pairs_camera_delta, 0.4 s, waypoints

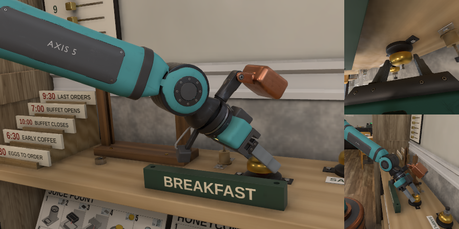R 170 86 679, 72 58 38, -36 -16 92, 62. Camera 1129, -7 -98 -20

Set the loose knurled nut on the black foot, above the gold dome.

position x=-5 y=-3 z=-2 rotation rx=+0.0 ry=-0.1 rz=+0.1 grip=+11
